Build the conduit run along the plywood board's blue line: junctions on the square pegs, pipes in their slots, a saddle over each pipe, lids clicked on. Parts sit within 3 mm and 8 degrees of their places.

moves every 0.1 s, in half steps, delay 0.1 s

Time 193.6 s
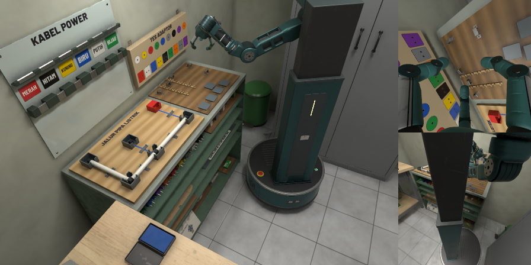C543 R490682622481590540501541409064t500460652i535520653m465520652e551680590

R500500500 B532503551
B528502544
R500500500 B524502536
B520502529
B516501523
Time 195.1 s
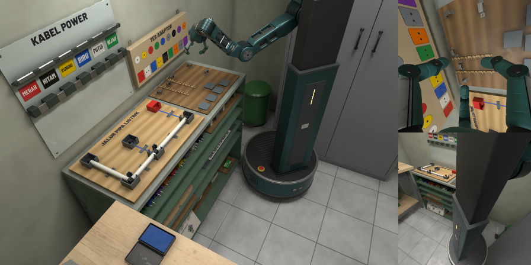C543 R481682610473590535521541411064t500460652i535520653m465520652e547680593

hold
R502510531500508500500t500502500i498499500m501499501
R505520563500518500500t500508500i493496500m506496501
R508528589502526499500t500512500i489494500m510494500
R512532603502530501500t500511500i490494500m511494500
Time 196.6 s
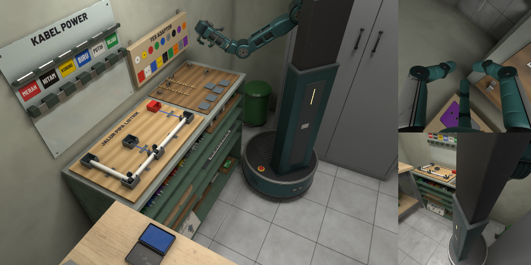C543 R501706679499587550454544423034t500474653i522513652m478513652e551694628

R561550599507534510500
R562554597506534515500
R564558594509534518500
R565562592510534520500
R564568588511534526500
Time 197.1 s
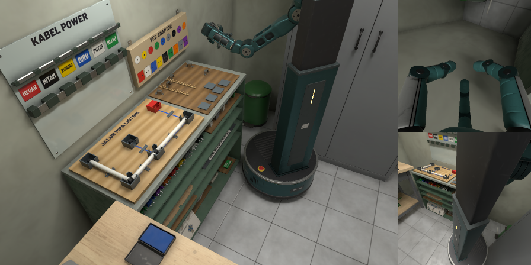C543 R517721706504583555427540445035t500474653i522513652m478513652e559701642

R559576583512536536500
R548588576515538546500
R537594565516540556500
R523592545517542562500
R514586527516546564500
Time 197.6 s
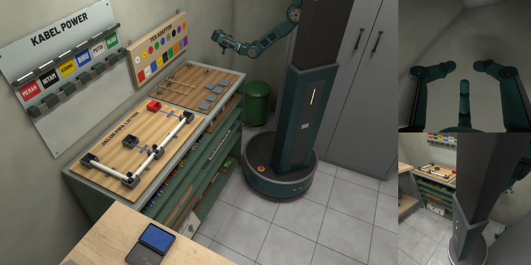C543 R530743727493576565403509479035t500474653i522513652m478513652e571708650

R511578511513550563500
R517574501510552559500
R534570495511558553500
R551568488511564547500
R570564485511570539500
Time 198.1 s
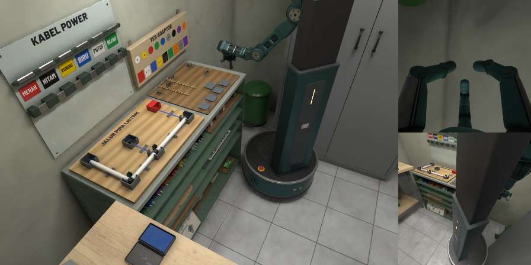C543 R536764728492562578413458524035t500474653i522513652m478513652e578713650

R588562482510572528500
R602554478511572518500
R611546475511568509500
R610534476511560503500
R599524476512552497500
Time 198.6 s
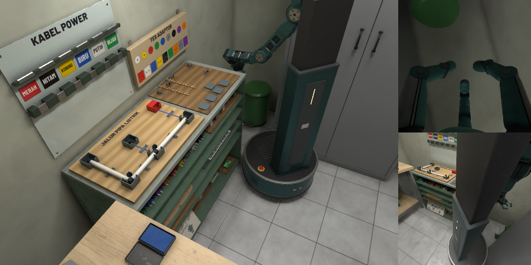C543 R563778723531554578452439562035t500474653i522513652m478513652e584716649

R581516477509542495500
R560510483507530496500
R533506491503516497500
R512502497
hold
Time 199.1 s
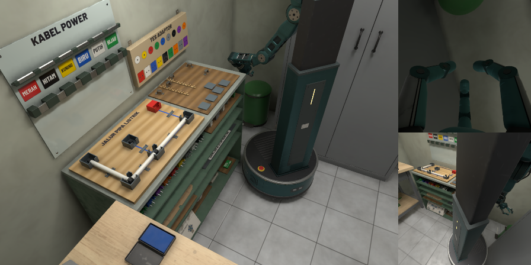C543 R579782718554548569468435570035t500474653i522513652m478513652e588718649

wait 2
R498502501
R498508501e500510500
R500516500e500520500
R500524500e502526499
R500528500e500530500
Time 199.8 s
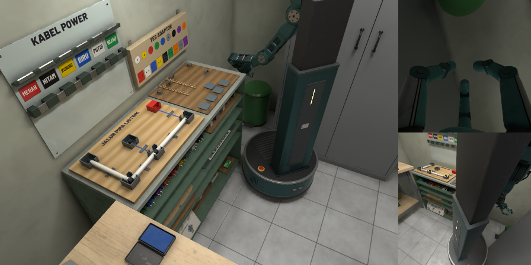C543 R579784718554548569468436570035t500474653i522513652m478513652e588720649

R500536500e500536500
R500542500e500540500
R500548500e499540502
R500552500e495538504
R500546500e497540503
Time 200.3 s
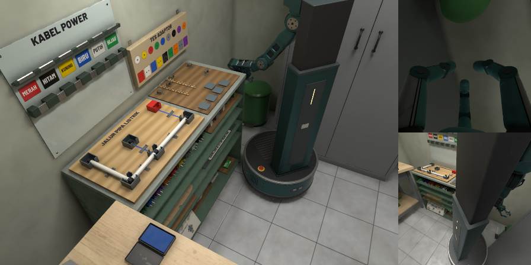C543 R579795718554548569468436570035t500474653i522513652m478513652e588729650

R500542500e500542500
R500540500e500542500
R500540500e500542500
R500540500e500542500
R500542500e500542500
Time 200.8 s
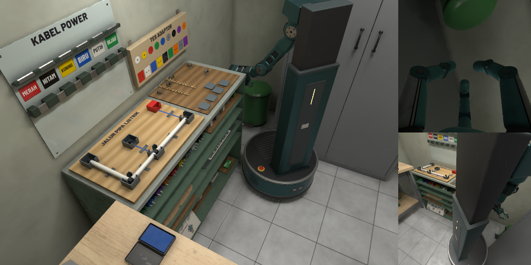C543 R579807718554548569468436570035t500474653i522513652m478513652e587740650

R500540500e500542500
R500542500e500542500
R500542500e500542500
R500542500e500542500
R500540500e500542500
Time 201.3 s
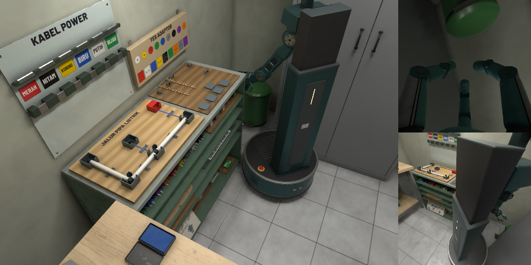C543 R579818718554548569468436570035t500474653i522513652m478513652e587751650

R500540500e500542500
R500540500e500542500
R500544500e498540501
R500544500e498540501
R500540500e500542500
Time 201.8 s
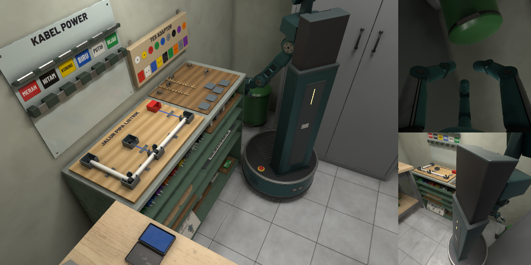C543 R579830718554548569468436570035t500474653i522513652m478513652e587762650

R500538500e502542499
R500540500e500542500
R500540500e500542500
R500540500e500542500
R500542500e500540500
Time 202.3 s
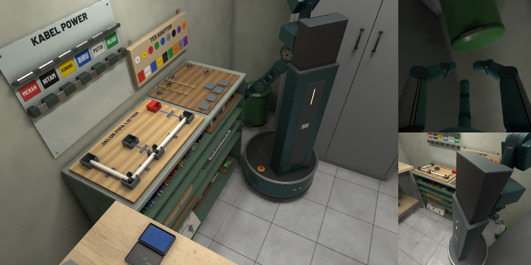C543 R579840718554548569468436570035t500474653i522513652m478513652e587773650

R500542500e500540500
R500538500e500542500
R500540500e500542500
R500542500e500542500
R500544500e500542500
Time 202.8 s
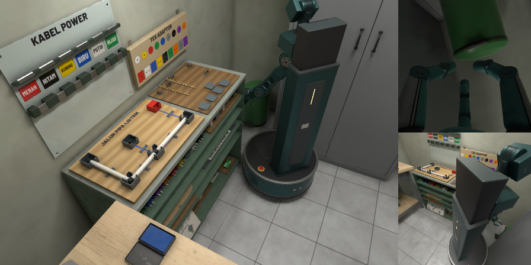C543 R579851718554548569468436570035t500474653i522513652m478513652e587784650

R500542500e500542500
R500540500e500542500
R500538500e502542499
R500540500e500542500
R500542500e500542500
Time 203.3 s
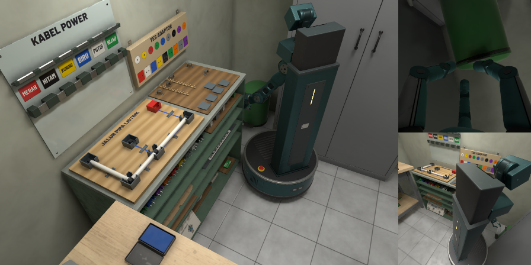C543 R579862718554548569468436570035t500474653i522513652m478513652e588795650

R500544500e500542500
R500542500e500542500
R500540500e500542500
R500538500e502542499
R500534500e503544497
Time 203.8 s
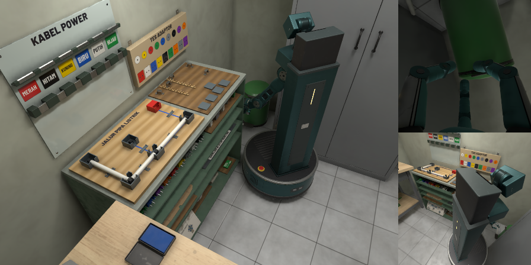C543 R579873718554548569468436570035t500474653i522513652m478513652e587807650

R500528500e505544496
R500522500e503532497
R500516500e500518500
hold
hold
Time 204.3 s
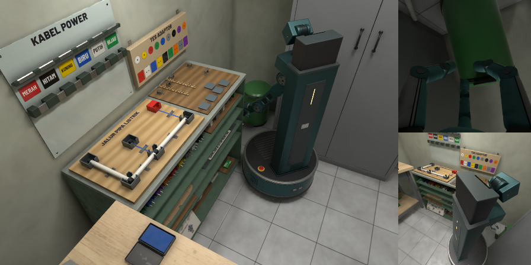C543 R579879718554548569468436570035t500474653i522513652m478513652e588816649

hold
R500506500
R500512500e500512500
R500522500e502526499
R500534500e501538498
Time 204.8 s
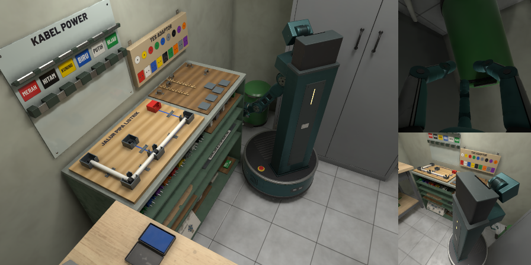C543 R579881718554548569468436570035t500474653i522513652m478513652e588816649

R500544500e500542500
R500552500e497542503
R500554500e495540504
R500548500e499540502
R500542500e500542500
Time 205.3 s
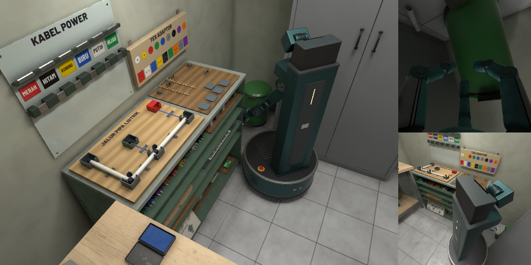C543 R579894718554548569468436570035t500474653i522513652m478513652e587827650

R500542500e500542500
R500544500e500542500
R500544500e500542500
R500540500e500542500
R500540500e500542500
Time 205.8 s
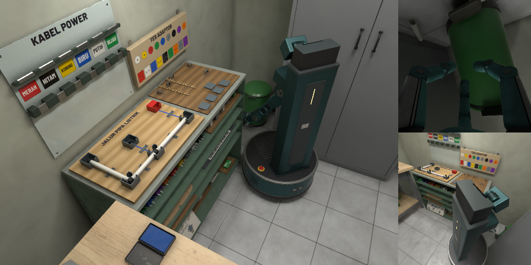C543 R579905718554548569468436570035t500474653i522513652m478513652e587838650

R500540500e502542499
R500540500e500542500
R500540500e500542500
R500542500e500542500
R500542500e500542500
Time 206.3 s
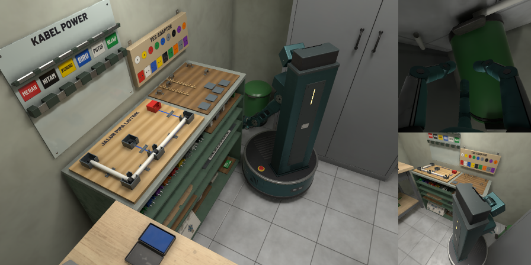C543 R579916718554548569468436570035t500474653i522513652m478513652e587849650

R500542500e500542500
R500542500e500542500
R500540500e500542500
R500534500e503544497
R500524500e505542495
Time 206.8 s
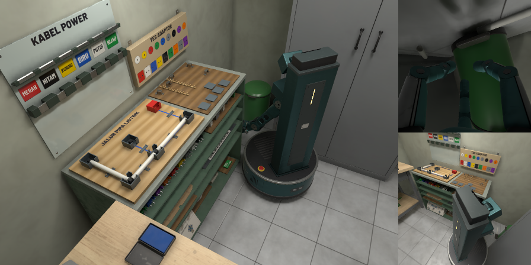C543 R579927718554548569468436570035t500474653i522513652m478513652e587860650

R500512500e503524497
R500504500
hold
hold
hold
R515502502496506499500
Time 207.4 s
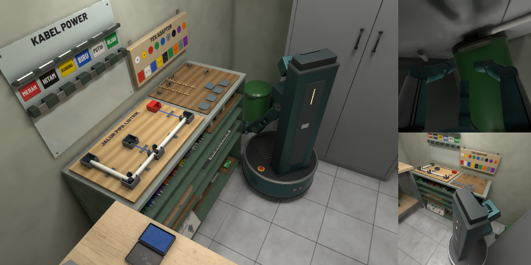C543 R579929718554548569468436570035t500474653i522513652m478513652e588866649

R535504505491512498500
R555504505487518497500
R570504505485522498500
R580506505481526499500
R586508503480526502500
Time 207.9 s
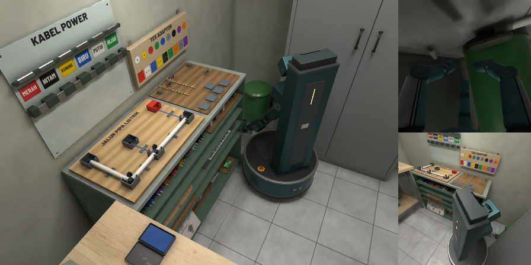C543 R590930719562553558476443578035t500474653i522513652m478513652e591865653

R590510502483524507500
R589514500488522510500
R587520507492514515500
R584526512493504519500
R582526510491500519500
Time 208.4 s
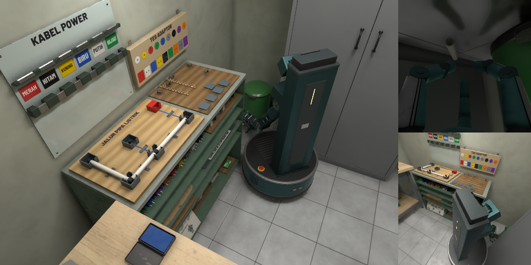C543 R614934719567565536497454588035t500474653i522513652m478513652e601866658

R574522504488498518500
R558516500487500514500
R541512497490500509500
R520506498495500504500
hold
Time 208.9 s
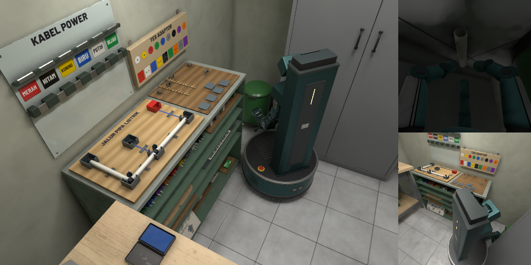C543 R631940720556577529503462593035t500474653i522513652m478513652e611868658

hold
hold
R500510500
R501522502500502500500
R500530500
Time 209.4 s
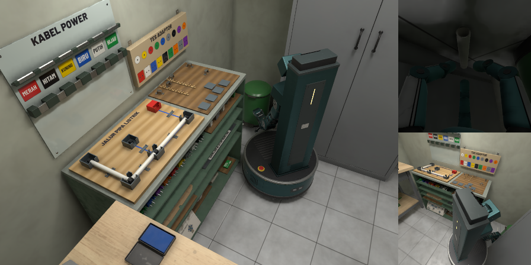C543 R632941720556577529503463593035t500474653i522513652m478513652e612868659

R498534501
R498532501
R500522500
R499512498
hold
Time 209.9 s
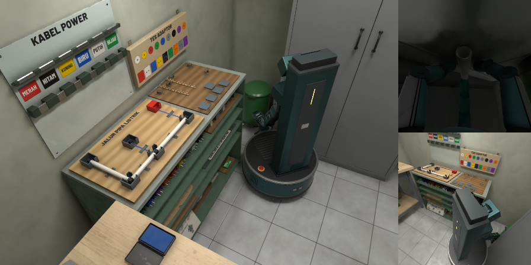C543 R632949720557577528504463593035t500474653i522513652m478513652e611865664

R500500500
hold
Rt500507500i496498501
Ri492495497
Rt500507500i491495496
Rt500503500i492495496
Rt500503499i492495496
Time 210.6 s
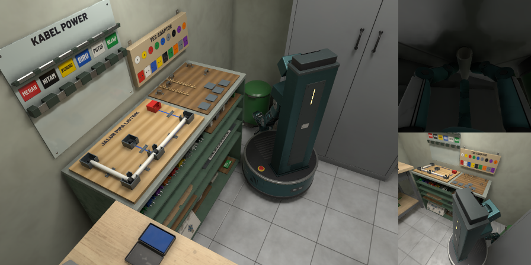C543 R632949720556577528504463593026t500480653i516509651m478513652e611865664

Rt500505498i492495495
Rt500507497i492495495
Rt500509496i492495495
Rt500511495
Rt500512495
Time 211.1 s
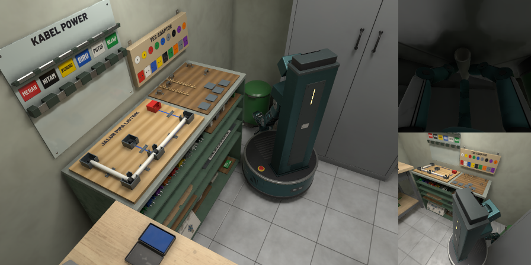C543 R632949720556577528504463593024t500480653i514508649m478513652e611865664

hold
hold
R496496499
R491492496
R484486494
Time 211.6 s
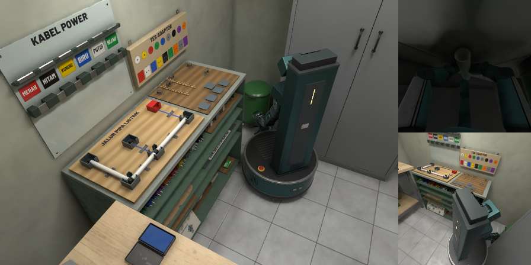C543 R631949720556577528504463593024t500482652i515509649m478513652e610865664

R481482491
R478480489
R481482491
R484484494
R488490495
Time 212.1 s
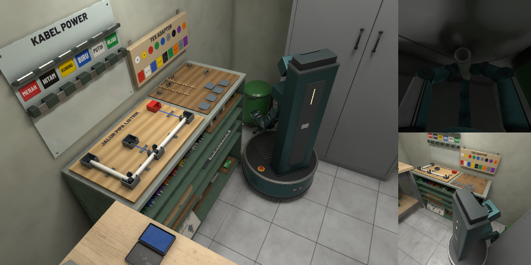C543 R626944718556577529504463593024t500482652i515509649m478513652e609867659

R493494498
R498498499
hold
hold
R482492501501496498500
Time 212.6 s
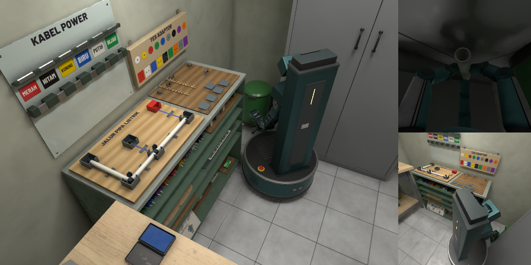C543 R625943717556577528504463593024t500482652i515509649m478513652e609868658

R461484501505492495500
R442478500508488492500
R429474499510486491500
R420470497512484490500
R416470496514480492500
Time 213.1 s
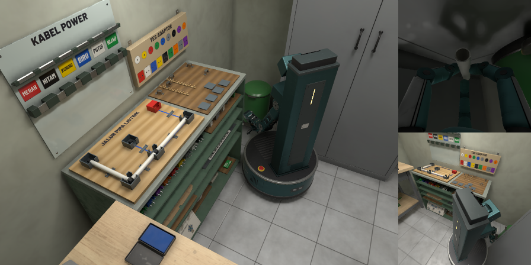C543 R611937718558572539493458590024t500482652i515509649m478513652e604868655

R415472493513478494500
R415474493512478499500
R413478495513476501500
R412482497511472503500
R413486499508468506500
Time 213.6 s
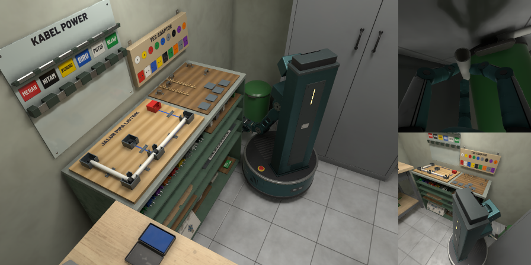C543 R588930716550564558473448581024t500482652i515509649m478513652e597869649

R416490505506466507500
R423496513502464508500
R431502521501464510500
R442506529497464511500
R451510534496464509500
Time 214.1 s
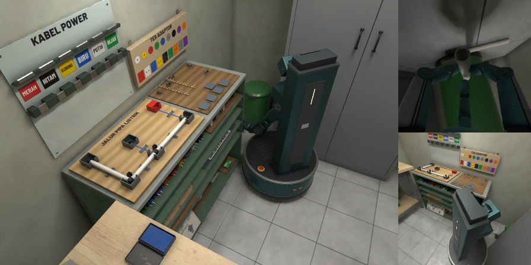C543 R567929720524565572454442567024t500482652i515509649m478513652e592869646

R462512542494464508500
R474512547493464506500
R485512552493464506500
R497512551495464504500
R513506538495468495500
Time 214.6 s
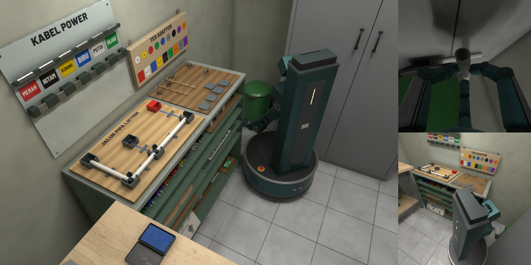C543 R558932732496570571437442552024t500482652i515509649m478513652e592866651

R520496521495476489500
R516490498499490488500
R507486481503502489500
R501488481
hold
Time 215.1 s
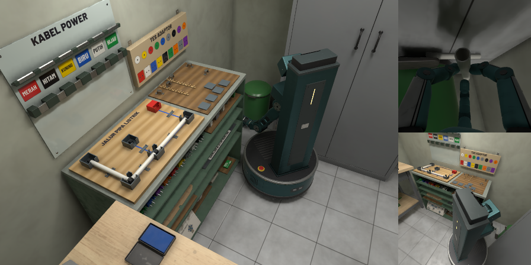C543 R561931734493571570426449545024t500482652i515509649m478513652e594867652

hold
hold
hold
R500494500
R500486500e499486502
R500480500e499474502
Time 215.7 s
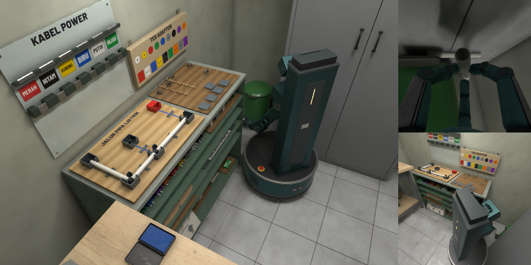C543 R561930733493571570427449545024t500482652i515509649m478513652e594867651

R500474500e497468503
R500468500e498468501
R500462500e498462501
R500456500e498458501
R500450500e500456500
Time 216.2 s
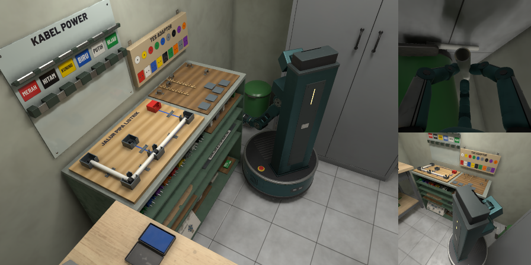C543 R561921733493571570427449545024t500482652i515509649m478513652e594859651

R500444500e500456500
R500448500e500456500
R500456500e498456501
R500458500e498456501
R500456500e498456501
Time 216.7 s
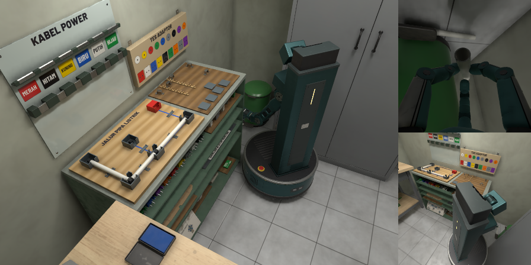C543 R561908733493571570427449545024t500482652i515509649m478513652e594847651

R500456500e500456500
R500456500e500456500
R500456500e500456500
R500454500e500456500
R500456500e498456501
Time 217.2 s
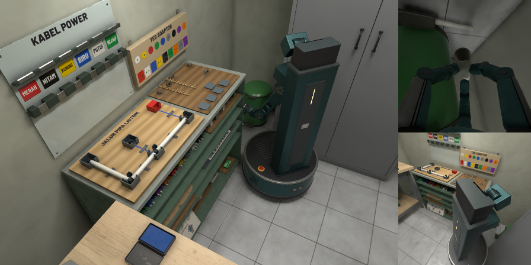C543 R561896733493571570427449545024t500482652i515509649m478513652e594835651

R502456499e500456500
R500454500e500456500
R500456500e498456501
R500460500e498456501
R500456500e498456501
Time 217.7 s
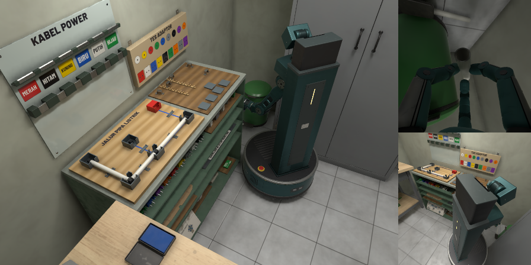C543 R561884733493571570427449545024t500482652i515509649m478513652e594824651

R500456500e498456501
R500456500e498456501
R500458500e498456501
R500456500e498456501
R500454500e500456500
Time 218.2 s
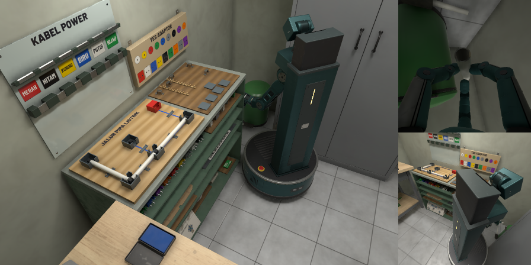C543 R561872733493571570427449545024t500482652i515509649m478513652e594812651

R500456500e498456501
R500458500e498456501
R500456500e498456501
R500456500e500456500
R502454499e500456500
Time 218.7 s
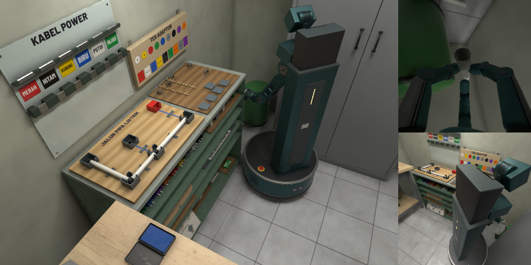C543 R561860733493571570427449545024t500482652i515509649m478513652e594800651

R502456499e500456500
R500456500e498456501
R500456500e498456501
R500454500e498456501
R500456500e498456501
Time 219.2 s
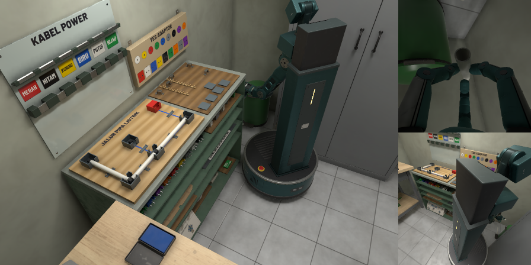C543 R561848733493571570427449545024t500482652i515509649m478513652e594788651

R500456500e498456501
R500456500e498456501
R500458500e498456501
R500464500e499456502
R500470500e497458503
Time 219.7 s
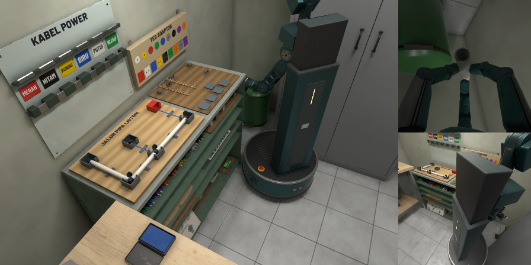C543 R561837733493571570427449545024t500482652i515509649m478513652e594776651

R500478500e499468502
R500484500e498482501
R500490500e498492501
Re500498500
hold
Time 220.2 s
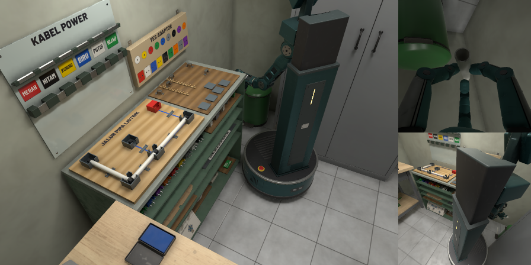C543 R561832733493571570427449545024t500482652i515509649m478513652e594769651

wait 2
R500498500
R500490500e500492500
R500478500e498480501
R500468500e498466501
R500458500e498458501
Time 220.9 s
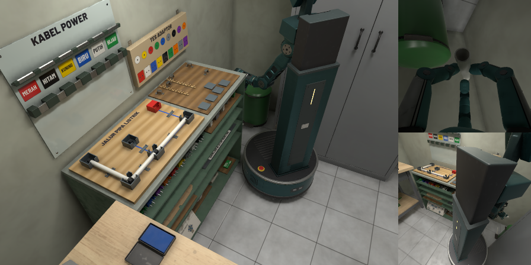C543 R561829733493571570427449545024t500482652i515509649m478513652e594767651

R500450500e500456500
R500446500e501458498
R500448500e499458498
R500454500e500458500
R500456500e500458500
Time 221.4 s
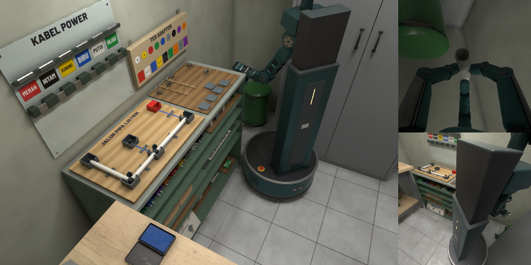C543 R561816733493571570427449545024t500482652i515509649m478513652e594756651

R500460500e498458501
R500458500e498458501
R500456500e500458500
R500458500e500458500
R502460499e500458500
